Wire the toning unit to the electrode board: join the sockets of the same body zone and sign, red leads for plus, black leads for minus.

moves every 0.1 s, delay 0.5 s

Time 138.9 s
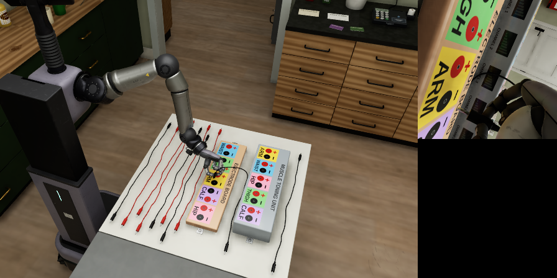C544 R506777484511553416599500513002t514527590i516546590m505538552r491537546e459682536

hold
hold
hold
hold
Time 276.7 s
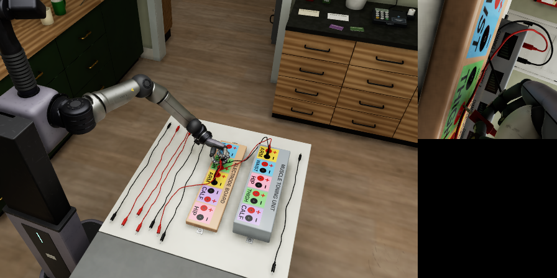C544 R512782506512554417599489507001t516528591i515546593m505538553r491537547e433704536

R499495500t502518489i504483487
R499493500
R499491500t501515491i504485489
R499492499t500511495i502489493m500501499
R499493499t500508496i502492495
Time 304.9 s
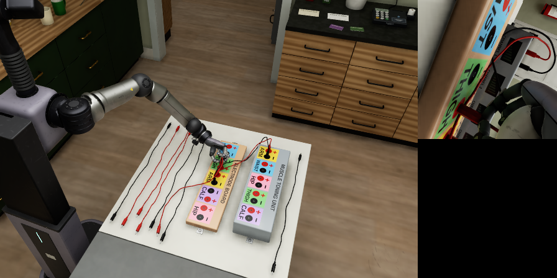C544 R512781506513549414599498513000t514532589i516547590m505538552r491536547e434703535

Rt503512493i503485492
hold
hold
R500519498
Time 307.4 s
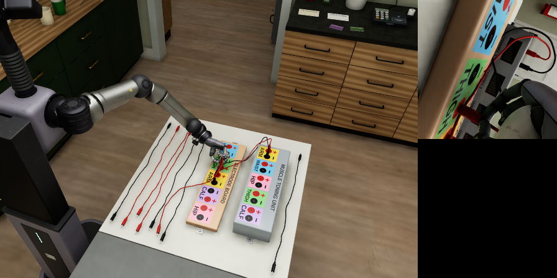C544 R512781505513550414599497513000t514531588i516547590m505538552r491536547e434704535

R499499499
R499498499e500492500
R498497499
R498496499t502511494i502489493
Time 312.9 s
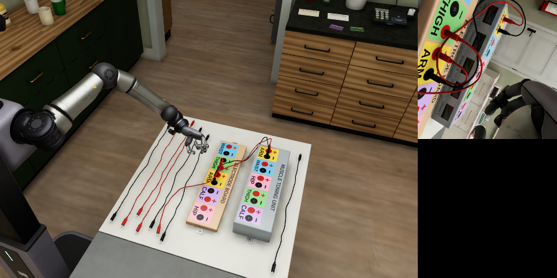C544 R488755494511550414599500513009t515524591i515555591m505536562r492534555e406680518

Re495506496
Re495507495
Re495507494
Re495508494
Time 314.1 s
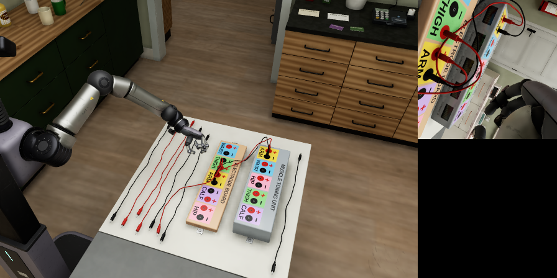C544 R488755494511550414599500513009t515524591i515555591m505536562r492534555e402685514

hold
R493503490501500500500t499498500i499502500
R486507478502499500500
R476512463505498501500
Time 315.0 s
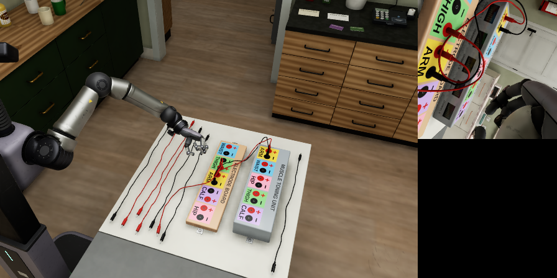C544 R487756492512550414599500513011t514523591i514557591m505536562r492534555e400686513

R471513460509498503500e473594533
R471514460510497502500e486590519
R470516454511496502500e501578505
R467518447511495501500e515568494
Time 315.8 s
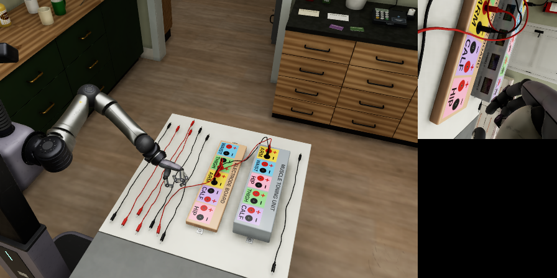C544 R468767461514566426598501519012t514522591i514557592m505536562r492534555e383714530

R487525481
R493519492
R497511497
hold
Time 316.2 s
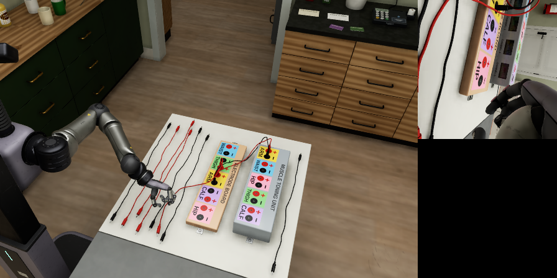C544 R458774443516574435597501524012t514522591i514557592m505536562r492534555e389735527

R499501500
hold
hold
R500510498500499500500
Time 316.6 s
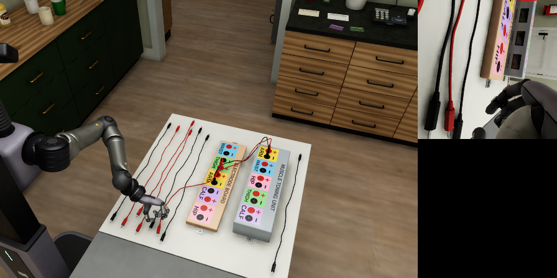C544 R453783435517577438597500526012t514522591i514557592m505536562r492534555e394745522

R502520495
R502525494
R502523495500499500500
R500517497
R499512499e496511496
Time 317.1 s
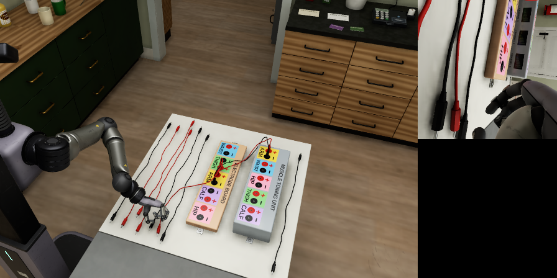C544 R453784435517577438597500526012t514522591i514557592m505536562r492534555e394746521

R499507500
hold
hold
hold
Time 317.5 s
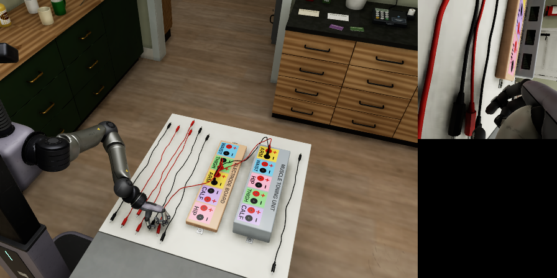C544 R454791433517577438596500527012t514522591i514557592m505536562r492534555e394750519

Rt500504500i500496500
Rt501505500i501495500
Ri501495500
Ri501495500
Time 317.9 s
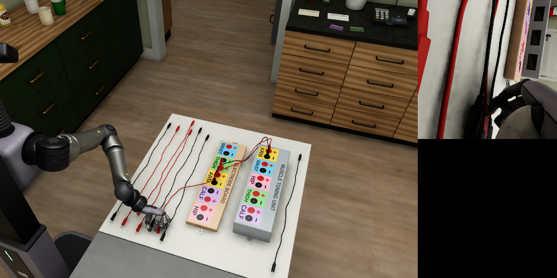C544 R453794433518577438596500527012t514522591i514557592m505536562r492534555e394753518

Rt500501500i500495500
Rt500501500i500495500
Ri500499500
Rt501508496i502491495m500500499r500500499
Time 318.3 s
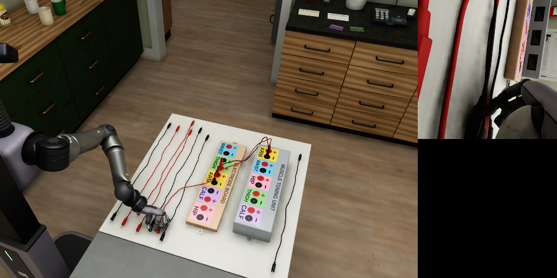C544 R453794433518577438596500527008t514525591i515555592m505536562r492534555e393753518

Rt502518489i504482488m500500497r500500497
Rt503521486i505480485
Rt503519488i504482488m500500497
Rt502517490i503484490m500500497r500500498
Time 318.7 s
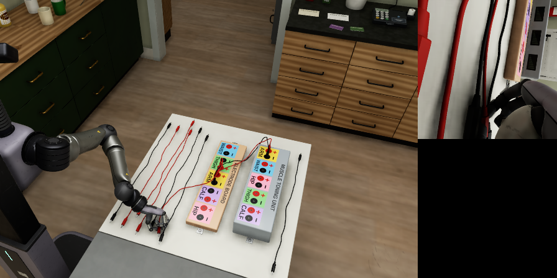C544 R454794433518577438596500527004t515527591i515550592m505536562r492534555e393753518

Rt503520488i504481488r500500498
Rt503522485i505479485m500500497r500500498
Rt504525482i505477482r500500498
Rt504526481i506476480m500500497r500500498
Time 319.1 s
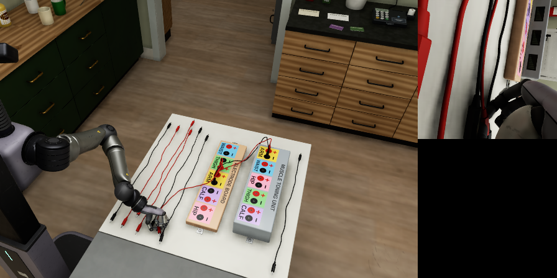C544 R454794433518577438596500527002t515528590i516548591m505536560r492534553e393753518

Rr500501498
R499497500t504526480m500501498r500501498
R499491500
R500480502t504525481i506477481m500501499r500501499
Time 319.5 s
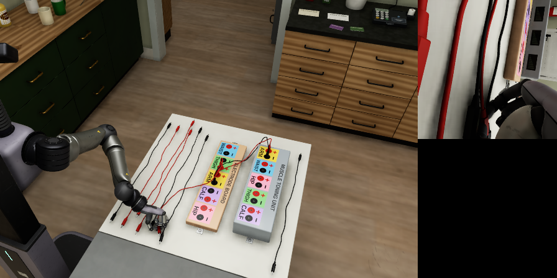C544 R453794433518577438596500527002t515528591i516548592m505536557r492534551e394753518

R501469506t503522485i505480485m500501499r500501498
R503460512t502518489i503483489m500501498e502472512
R506454520t501515491i503486492r500501499e497464516
R508453528m500500499e490458518
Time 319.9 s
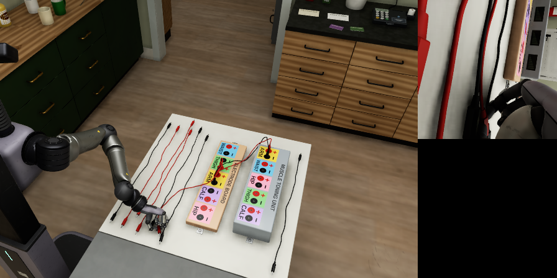C544 R453794433518577438596500527002t515528591i515548592m505537554r492535548e394752518

R510454533m500500501e484455519
R509459532
R509465528
R506475521
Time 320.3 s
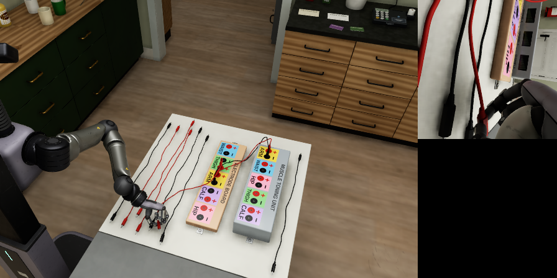C544 R454786435518577438596500527002t515528592i516547592m505538552r492536546e395747521

R504485512
hold
hold
hold
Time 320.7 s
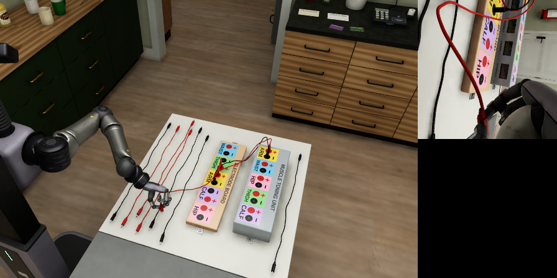C544 R457771444518577438596500527003t514528592i515547592m505538552r492537546e391733527

hold
B505500500
B516501500
B529501500
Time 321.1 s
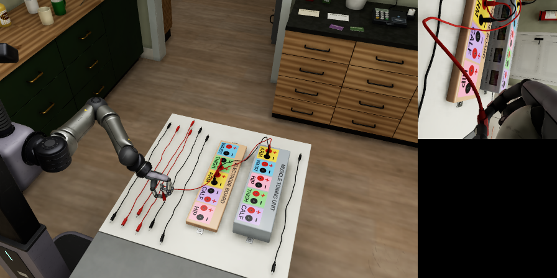C544 R459765450518577438596500527003t514528592i515547592m505538552r492537546e387726529

B535502500
B528501500
B513501500
R497498495
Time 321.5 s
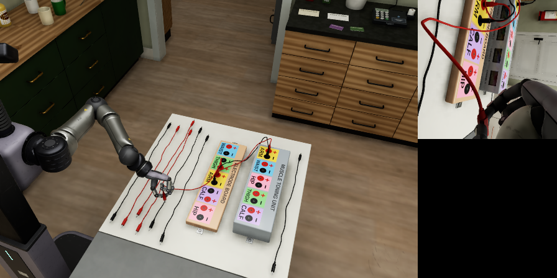C544 R459765450518577439596500527003t514528592i515547593m505538552r492537546e388726529

Rt503515492i503486491
hold
hold
hold
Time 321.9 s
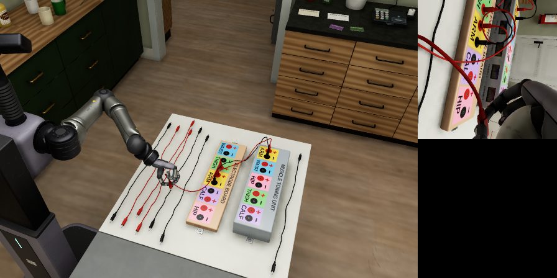C544 R464765465518576438596500527003t514528592i515547593m505538552r492537546e391726541

hold
hold
R509494500503501500500
R521490500507503499500
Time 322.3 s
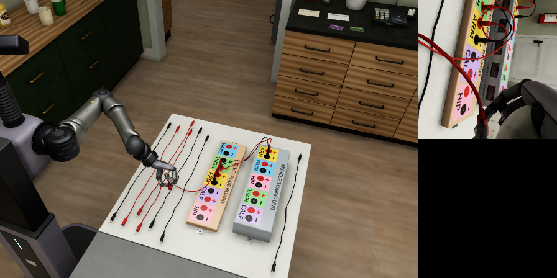C544 R463765462518577438596500527003t514528592i516547592m505538552r492537546e391726542

R534484500513504499500
R542480499517506499500e541462480
R544478498520507498500e542460475
R543478498522508498500e539461472
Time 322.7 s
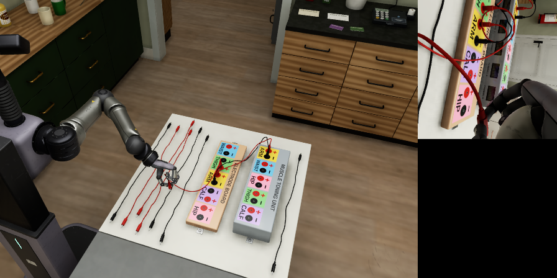C544 R463765463518577438596500527003t514528592i516547592m505538552r492537546e391726542

R541479498523508498500e535464471
R539481499523508498500
R538482498523508498500
R536483499523508498500t503516491i503485490r500500501
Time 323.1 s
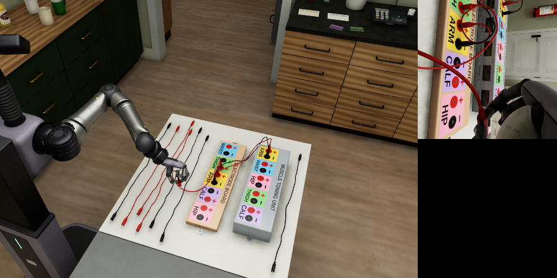C544 R474761463515585449597496522003t514528592i516547592m505538552r492537546e400717538

R535484498523508498500t503515492i503486491
R534485499523508498500t503516491i503485490
R534486499523508498500t503515492i503486491
R535488499523508498500
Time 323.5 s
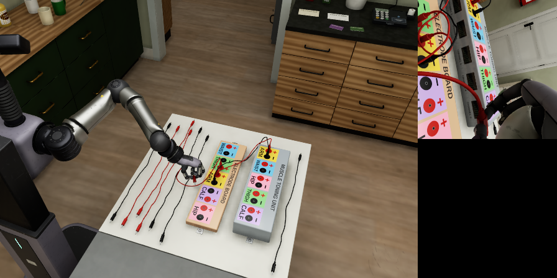C544 R488755463513595471599490511003t514528592i516547592m505538552r492537546e412705529

R535489499523508498500t502517491i503486490
R535490499523508498500
R536491499524508498500t502520488i504484488
R537493499524508498500t502522486i504482486
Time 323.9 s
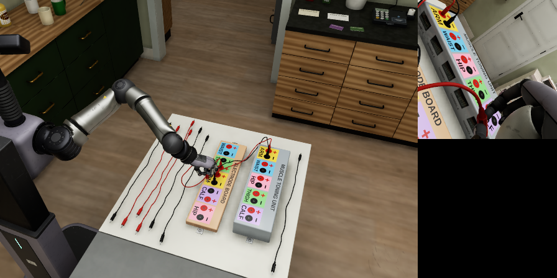C544 R500750464513599495599487499003t515527592i515547592m505538552r492537547e421697519

R538496499523508498500t503524484i505480484
R539499499523508498500t504526482i506478482
R540504499523508498500t504528479i506477479
R541510499523508498500
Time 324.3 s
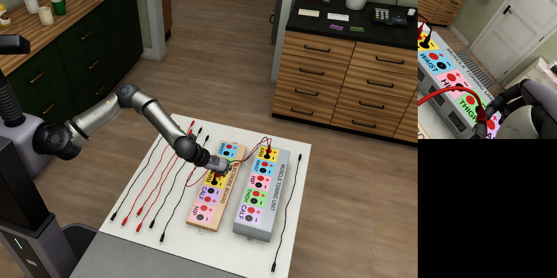C544 R512747464516597520598487487003t515527592i516547592m505538552r492537547e427693507

R540519498522509498500
R538527497521508498500
R531533496519507498500
R524534495516506498500
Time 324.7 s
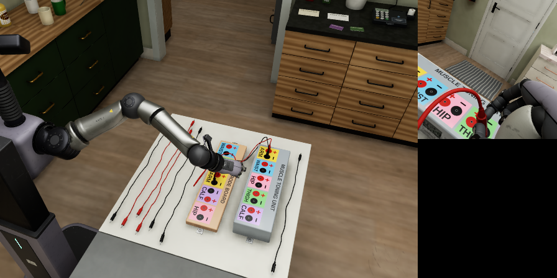C544 R525746465520588543596491475003t516527592i515546592m505538552r492537547e433695494

R516531495510504498500
R511525495
R506515496502502499500
Rt501525482i505479483r500500499
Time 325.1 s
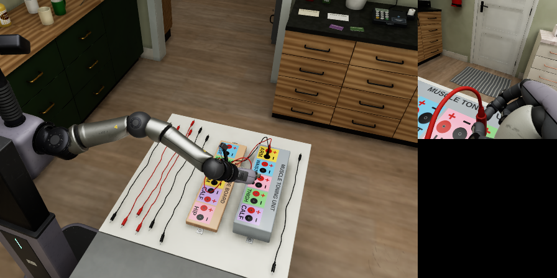C544 R538752465525575561594497465002t517527593i515546592m505538552r492537547e439703480

Rt500521486i504483487m500500499
Rt499516490i503486491
Ri503487492
hold
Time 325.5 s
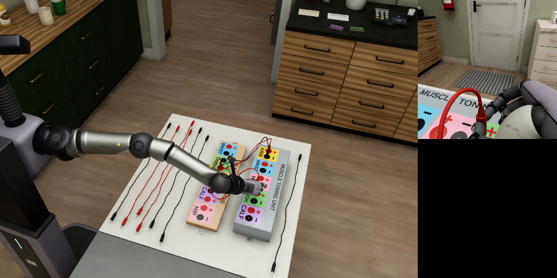C544 R544762464529567568592500461002t517528593i515546592m505538552r492537547e441716468

hold
hold
R497498501t501515491i503486491m500500501
hold
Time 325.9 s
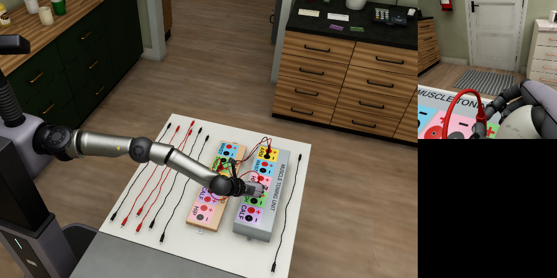C544 R545763463530567568592500460002t516527593i515547592m505538551r492537546e441719466

hold
hold
hold
R499506501
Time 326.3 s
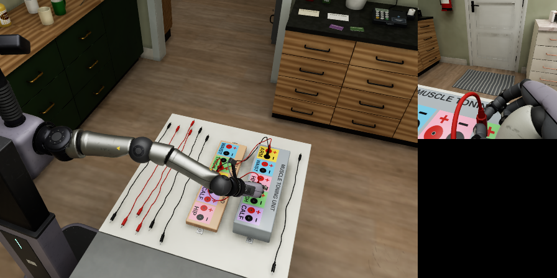C544 R545763463530567568592500460003t515527592i515547593m505538551r492537546e441719466

R500511501
R500513500
R499510500
hold
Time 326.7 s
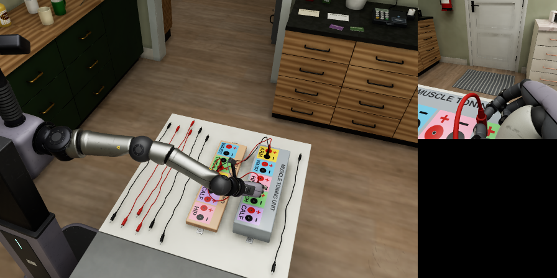C544 R545763463530567568592500460003t515527592i516547593m505538552r492537546e441719466

R498502500
hold
hold
hold
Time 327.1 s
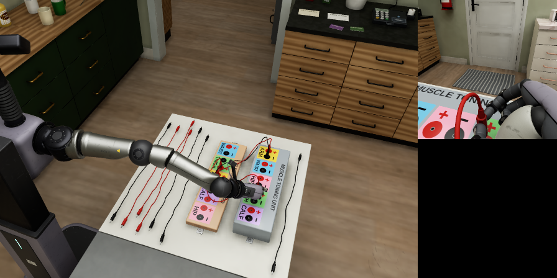C544 R545767463530567568592500460003t515527592i516547593m505538552r492537546e441722465

hold
R498501501
R498503501t501513493i503488492r500500501
R498504501i502488492
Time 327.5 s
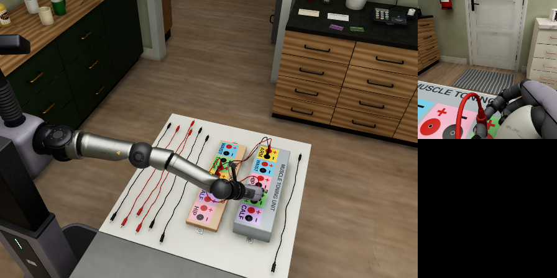C544 R545768463530567568592500460003t515527592i516547593m505538552r492537546e441724464

R498503500500500499500t501512493i503489493
R497502500501499497500
R495502499502500495500
Rt501512494
R496500501501500497500
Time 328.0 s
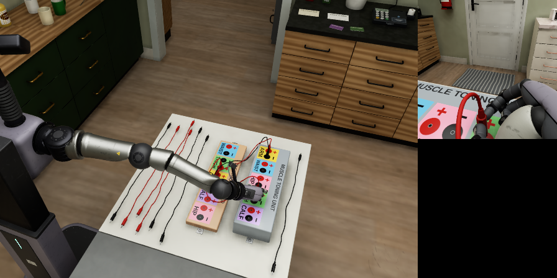C544 R545769463530567568592500460003t515527592i515547593m505538552r492537546e441725463

Rt501514493i503488492
Rt501515492i503487491
Rt502517490i504485489
Rt502519489i504484488
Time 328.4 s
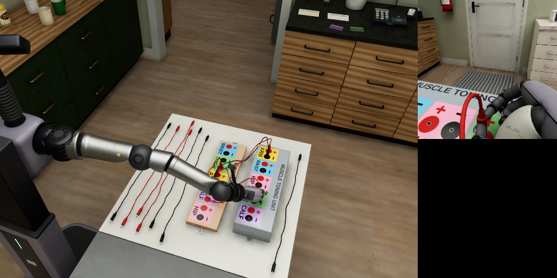C544 R545770463531565569592498460003t515527592i515547593m505538552r492537547e441725463

R498500501499500499500t502521487i504482486
R498501501497500495500t502520488i504482487
R498503501496500492500i504483487
R498504501496500491500
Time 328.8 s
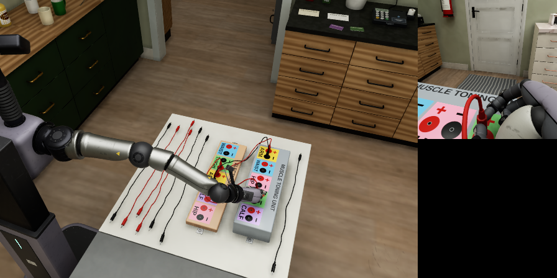C544 R545770463533564570592496460003t514527592i515547592m505538552r492537547e441723464

R499505501497500493500
R500505501t502519489
R500505500
R499505500499500499500
